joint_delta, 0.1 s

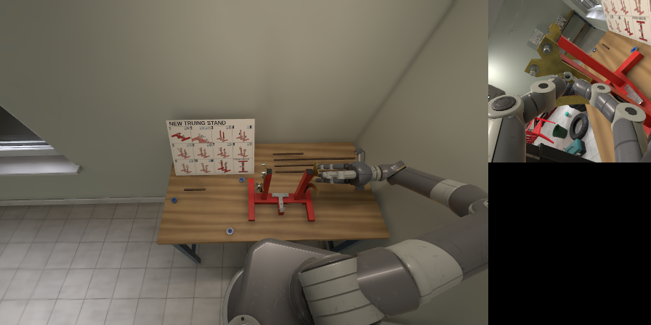R joints 64 82 44 85 -21 107 -20, 489 -49 255, -21 98 -7, 54 6 -84, 8, tips 0 -17 176, 30 123 159, 0 15 178, -30 125 157. Torso joints 974. Base. Camera 9 171 981, 54 12 -83, 22 -98 0

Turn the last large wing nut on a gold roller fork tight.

R541542571504440481298500t500500500i500501501m500500500r500499500 B500500500
